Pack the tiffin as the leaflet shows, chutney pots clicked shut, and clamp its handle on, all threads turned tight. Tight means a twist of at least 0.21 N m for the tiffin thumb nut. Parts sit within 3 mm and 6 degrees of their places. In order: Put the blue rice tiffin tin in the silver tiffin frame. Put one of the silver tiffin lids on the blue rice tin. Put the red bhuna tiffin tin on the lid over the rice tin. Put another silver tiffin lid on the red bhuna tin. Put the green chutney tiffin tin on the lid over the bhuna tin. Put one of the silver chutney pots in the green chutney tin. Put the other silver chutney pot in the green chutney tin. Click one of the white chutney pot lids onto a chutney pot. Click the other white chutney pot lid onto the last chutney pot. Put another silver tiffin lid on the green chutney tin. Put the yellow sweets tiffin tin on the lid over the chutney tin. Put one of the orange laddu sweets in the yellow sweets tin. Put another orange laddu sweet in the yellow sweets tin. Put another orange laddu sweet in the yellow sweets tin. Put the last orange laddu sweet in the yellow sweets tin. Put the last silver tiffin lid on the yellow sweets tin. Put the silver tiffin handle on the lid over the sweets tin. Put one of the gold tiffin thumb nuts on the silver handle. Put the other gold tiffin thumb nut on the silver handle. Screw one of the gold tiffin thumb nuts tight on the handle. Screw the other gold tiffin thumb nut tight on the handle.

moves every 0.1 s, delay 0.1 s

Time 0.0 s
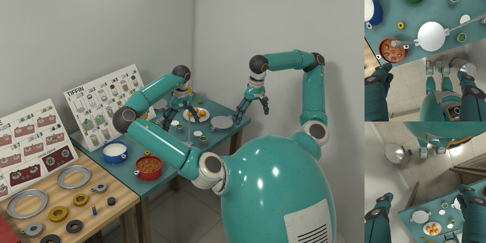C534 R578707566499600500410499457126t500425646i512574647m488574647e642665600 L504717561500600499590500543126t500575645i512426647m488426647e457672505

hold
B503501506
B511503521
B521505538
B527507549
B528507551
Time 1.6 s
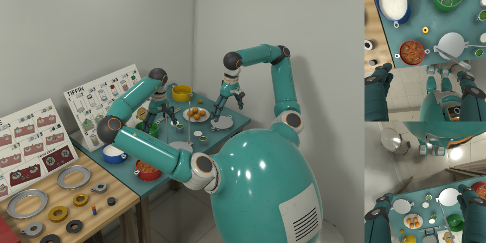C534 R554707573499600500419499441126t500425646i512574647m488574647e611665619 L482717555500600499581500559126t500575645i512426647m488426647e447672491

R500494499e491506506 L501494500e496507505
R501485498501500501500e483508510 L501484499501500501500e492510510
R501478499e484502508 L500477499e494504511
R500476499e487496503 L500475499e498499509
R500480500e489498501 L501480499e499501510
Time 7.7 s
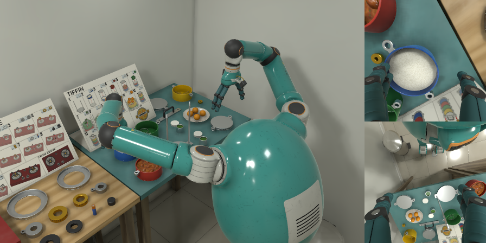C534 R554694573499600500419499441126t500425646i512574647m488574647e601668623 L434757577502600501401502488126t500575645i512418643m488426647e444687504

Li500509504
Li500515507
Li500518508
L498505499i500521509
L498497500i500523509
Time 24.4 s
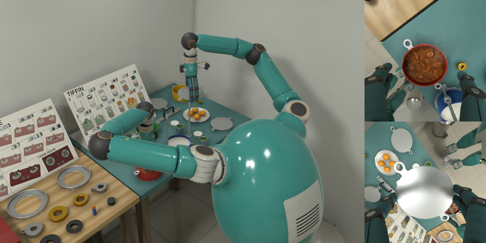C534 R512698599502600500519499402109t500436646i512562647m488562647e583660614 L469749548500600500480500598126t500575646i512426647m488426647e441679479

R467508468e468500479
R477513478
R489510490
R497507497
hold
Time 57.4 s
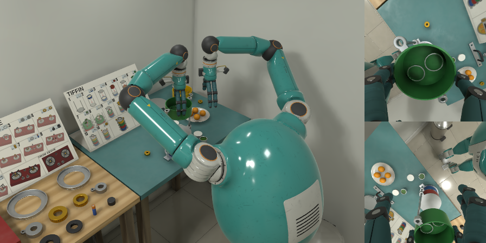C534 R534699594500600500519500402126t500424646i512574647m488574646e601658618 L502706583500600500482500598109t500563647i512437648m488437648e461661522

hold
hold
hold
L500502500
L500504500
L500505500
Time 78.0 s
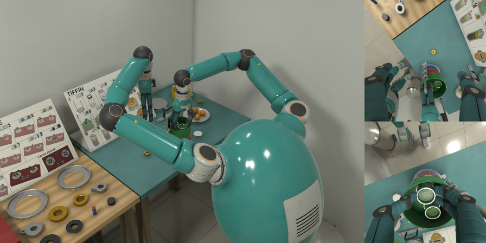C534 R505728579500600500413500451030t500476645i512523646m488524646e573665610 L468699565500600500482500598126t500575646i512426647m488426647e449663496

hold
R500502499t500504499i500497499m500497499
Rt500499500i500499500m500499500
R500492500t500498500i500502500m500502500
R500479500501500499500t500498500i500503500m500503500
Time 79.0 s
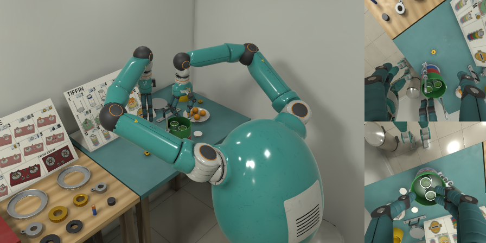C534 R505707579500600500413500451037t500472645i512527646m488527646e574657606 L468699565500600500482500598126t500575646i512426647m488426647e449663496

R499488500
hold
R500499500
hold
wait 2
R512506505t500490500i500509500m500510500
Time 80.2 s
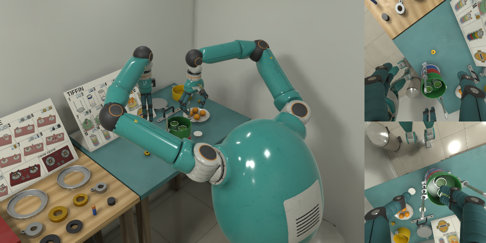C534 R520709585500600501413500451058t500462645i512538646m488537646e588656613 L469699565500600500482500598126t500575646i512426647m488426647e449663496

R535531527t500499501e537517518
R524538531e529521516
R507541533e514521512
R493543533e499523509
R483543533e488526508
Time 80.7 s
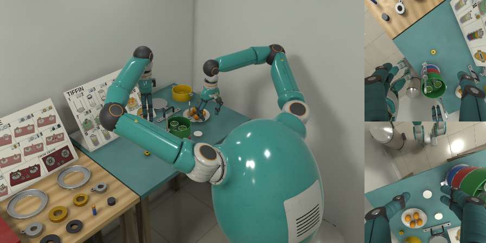C534 R536729601500600500413500451060t500461646i512538646m488538646e606666623 L469699565500600500482500598126t500575646i512426647m488426647e449663496

R477538531500499500500e482524505
R479536526e480522503
R481527521e484516501
R488517513e490510500
R495507505
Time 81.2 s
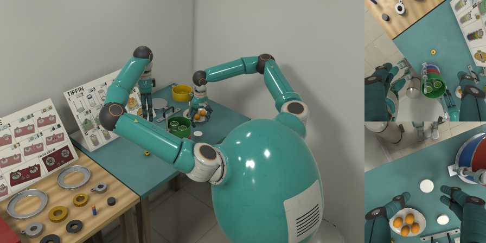C534 R525748617501600500413501451060t500461646i512538646m488538646e597678625 L468699565500600500482500598126t500575646i512426647m488426647e449663496

R498501502
hold
hold
R500499500
hold
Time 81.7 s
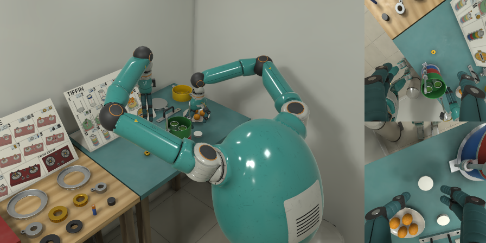C534 R524751618500600500413500451060t500461646i512538646m488538646e596680625 L468699565500600500482500598126t500575646i512426647m488426647e449663496

hold
hold
R501511500
R501522499
R501527499
R501526500500500501500
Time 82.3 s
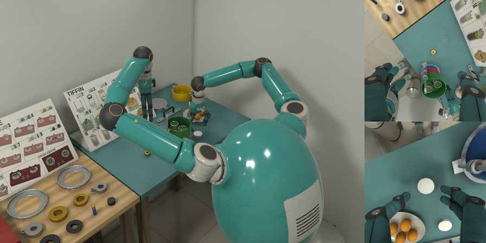C534 R524757618500600500413500451060t500461646i512538646m488538646e596682626 L468699565500600500482500598126t500575646i512426647m488426647e449663496

R501522500
R501515500
R500507500
hold
Ri500500501m500500501
hold
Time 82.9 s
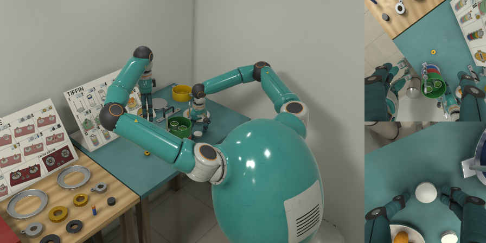C534 R524765618499600500413499451060t500461646i512538646m488538646e595687627 L469699565500600500482500598126t500575646i512426647m488426647e449663496

Rt500504500i500496501m500496501
R500502500t500512500i500488500m500488500
Rt500512500i500488500m500488500
Rt500508500i500492500m500492500
Rt500506498i500495499m500495499
Rt500510497i500491498m500493498
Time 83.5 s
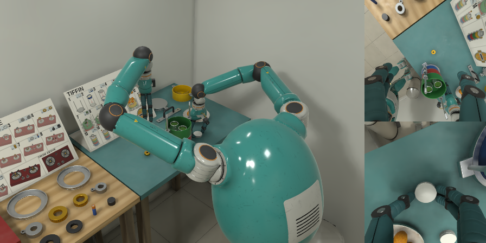C534 R524765618499600500413499451040t500472646i512529647m488528647e595687627 L468699564500600500482500598126t500575646i512426647m488426647e449663496

Rt500513496i500488497m500491498
R501502501500500499500
Ri500487497m500492498
Rt500512497
hold
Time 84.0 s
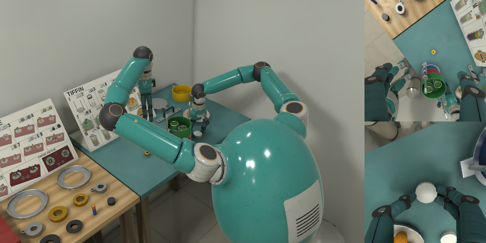C534 R524765618499600500413499451036t500474645i512529646m488525646e595688627 L468699564500600500482500598126t500575646i512426647m488426647e449663496

R502499500
R503487499e502489499
R505473496e507482499
R512462485500499500500e514477499
R519458475e518474498
R523455471e520472496
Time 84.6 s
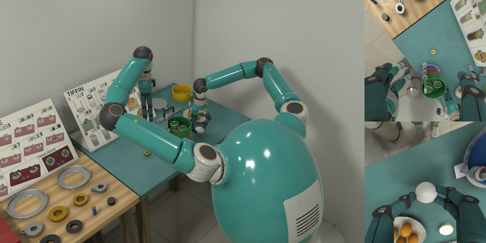C534 R527755615499600500413499450036t500474645i512528646m488525646e599681626 L468699565500600500482500598126t500575646i512426647m488426647e449663496

R523454469500499499500e518474495
R515455467e509475493
R504455466499499499500e497474490
R486457467499498500500
R470464469
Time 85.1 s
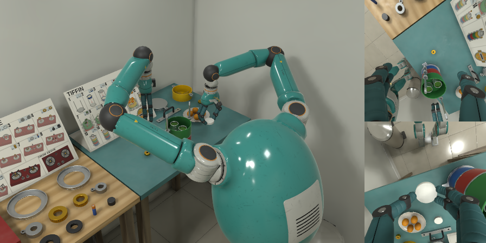C534 R536730597499600500414500449036t500474645i512528646m488525646e605666623 L469699565500600500482500598126t500575646i512426647m488426647e449663496

R458471473500499499500
R451478478500499499500e451490478
R450489480500498500500e452496477
R453501481e456502478
R470518488500499501500e471510488
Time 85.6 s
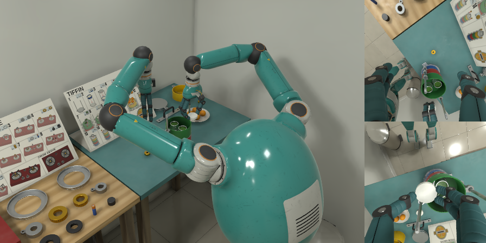C534 R513715583501600500416500446036t500474645i512528646m488525646e581659612 L468699565500600500482500598126t500575646i512426647m488426647e449663496

R488530495e488514500
R498524500e497511504
R500512501e500506503
R500503500e501501501
Re500500500
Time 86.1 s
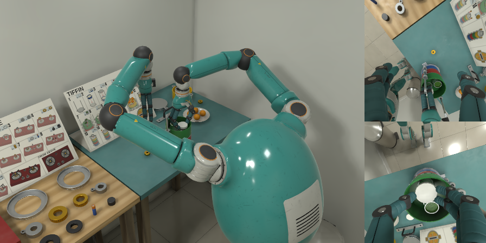C534 R505725580500600500416500446036t500474645i512528646m488525646e573664609 L469699565500600500482500598126t500575646i512426647m488426647e449662496

hold
hold
hold
hold
R500503501500499500500
R500506502
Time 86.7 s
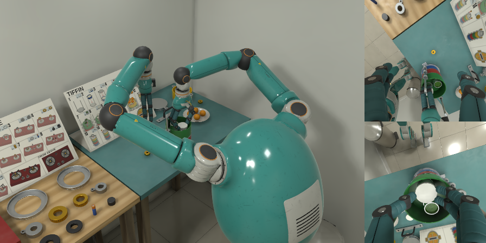C534 R505725580500600500416500446036t500474645i512528646m488525646e573664609 L469699565500600500482500598126t500575646i512426647m488426647e449662496

R500507501
R500505500
R500503500
hold
hold
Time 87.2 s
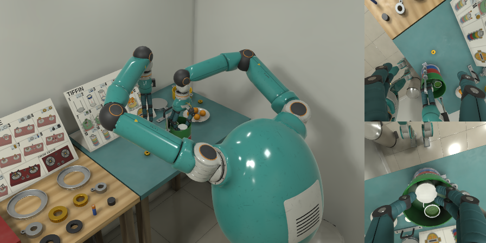C534 R505728580500600500417500445036t500474645i512528646m488525646e573666610 L468699565500600500482500598126t500575646i512426647m488426647e449662496

hold
Rt500506498i500494499m500496499
R500498500t500499500i500499500m500499500
R500492500t500498500i500501500m500502500
R500487500t500498500i500503500m500503500
R500490500t500498500i500504500m500504500
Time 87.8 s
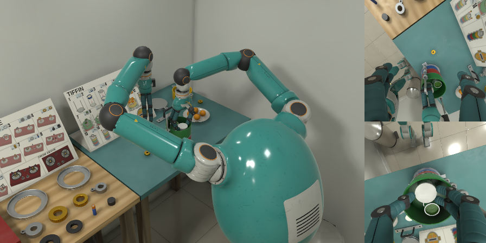C534 R505726580500600500417500445039t500472645i512530646m488526646e573665610 L468699565500600500482500598126t500575646i512426647m488426647e449662496

Rt500498500
Rt500497500i500501500m500502500
Ri500499500m500502500
Rt500504500i500496500m500497500
Rt500512500i500488500m500489500
hold
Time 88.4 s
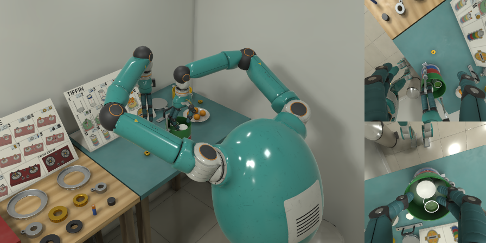C534 R505724580500600500417500445044t500469645i512531646m488530646e573664610 L468699565500600500482500598126t500575646i512426647m488426647e449662496

Rt500511500i500488500m500489500
Rt500505500i500495500m500496500
Rt500504500i500496500m500496500
Rt500501500i500499500m500500501
Rt500505498i500496499m500497499
Rt500501500i500499500m500499500
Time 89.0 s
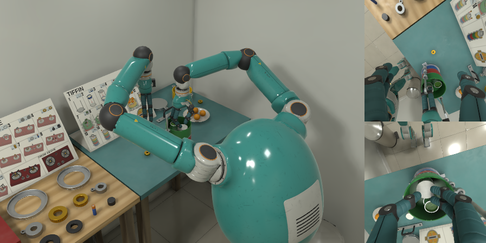C534 R505724580500600500417500445014t500485645i512517646m488516646e573664610 L468699565500600500482500598126t500575646i512426647m488426647e449662496

Rt500505498i500496499m500496499
R501500499t500498501i500499501m500499501
Rt500502500i500498500m500498500
R500500499t500497502i500500501m500500501
Rt500498501
R500501499
hold
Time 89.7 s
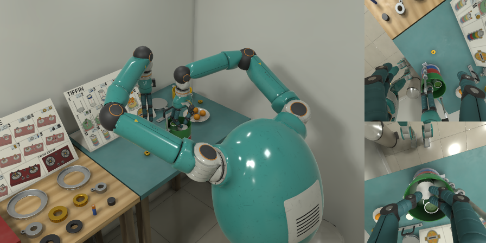C534 R505724580500600500417500445013t500485646i512515647m488515647e573664610 L468699565500600500482500598126t500575646i512426647m488426647e449662496

R500501499
hold
R500501499
R500503499
R500505500
R500505500
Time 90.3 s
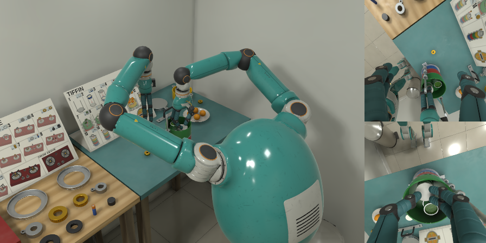C534 R505725579500600500417500445014t500484646i512515647m488515647e573664610 L468699565500600500482500598126t500575646i512426647m488426647e449662496

R501507500
R501509501m500501500
R501511501
hold
hold
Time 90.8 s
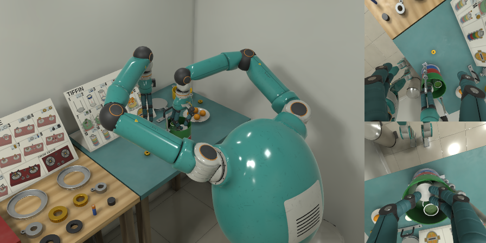C534 R505726579499600500417499445014t500484645i512515646m488515646e573665610 L469699564500600500482500598126t500575646i512426647m488426647e449662496

R500510500
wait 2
R501498501t500495500i500506500m500506500
R500484501t500491500i500510500m500511500e502491497
R499464501t500491500i500510500e503481492
R500453500t500496500i500505500m500505500e502479489
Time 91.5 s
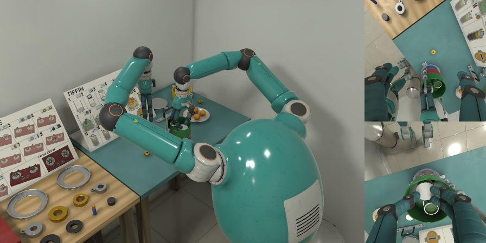C534 R505723579500600500417500445022t500480645i512519646m488519646e573663609 L468699565500600500482500598126t500575646i512426647m488426647e449663496

R500454500i500501500m500500501e504480490
R500468501500500499500i500499500m500499500e499489492
R499479501m500499500e498493494
R500492500e500496497
R500497500
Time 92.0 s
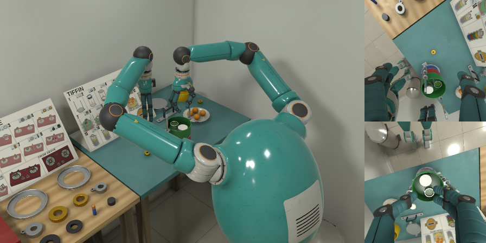C534 R505703579500600500417500445031t500475645i512524646m488523647e574655605 L468699565500600500482500598126t500575646i512426647m488426647e449663496

R500499500
hold
hold
hold
R490501511500498500500t500491500i500509500m500509500 L500500500
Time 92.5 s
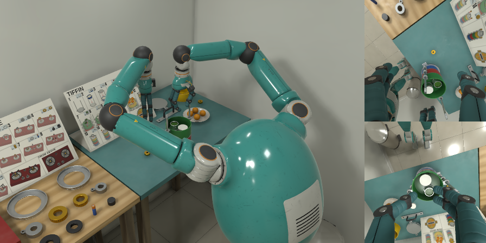C534 R505702579500600500417500445030t500475645i512523646m488523646e574654604 L468699565500600500482500598126t500575646i512426647m488426647e449663496

R479502524500496500500t500485500i500515500m500515500
R472507536500494500500t500487500
R471514543500492500500e480518495
R478525546500492500500e486521500
R489534546500492500500e493523507
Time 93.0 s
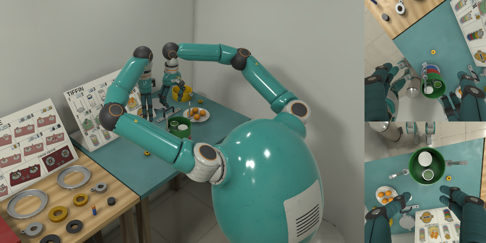C534 R493706596500600499423500436058t500462645i512537646m488537646e566661603 L468699565500600500482500598126t500575646i512426647m488426647e449663496

R498541544500492500500
R503543543501492501500
R505545542501492501500
R505545541501492500500
R505545540500493500500
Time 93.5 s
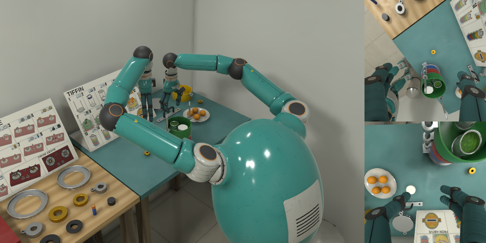C534 R493729621500600500434500425059t500461645i512538646m488538646e566675609 L469699565500600500482500598126t500575646i512426647m488426647e449663496

R505545539500493500500
R505539535500493500500e496522501
R503530528501495501500
R501517516501497501500
R501508506
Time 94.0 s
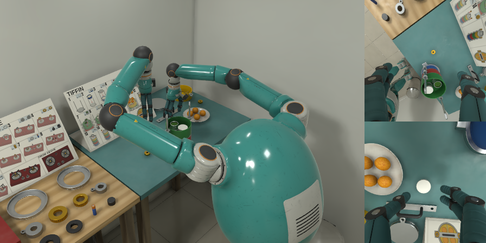C534 R495750639500600500443500418059t500461645i512538646m488538646e564689611 L468699565500600500482500598126t500575646i512426647m488426647e449663496

R500502502
hold
hold
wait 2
R501511500
R502522500
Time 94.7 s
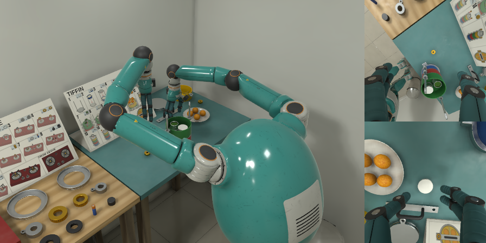C534 R495751640500600500443500418059t500461645i512538646m488538646e564691611 L468699565500600500482500598126t500575646i512426647m488426647e449663496

R502527500
R501526500
R501521500
R500515500
R500507500
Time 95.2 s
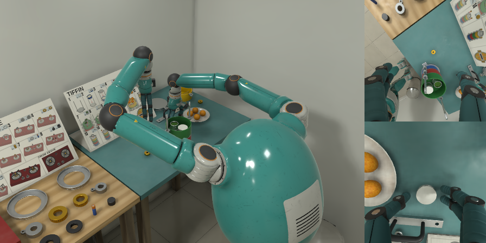C534 R496764640500600500443500418059t500461645i512538646m488538646e565698612 L468699565500600500482500598126t500575646i512426647m488426647e449663496

hold
hold
hold
Rt500504500i500496501m500496501
Rt500512500i500488501m500488501
hold
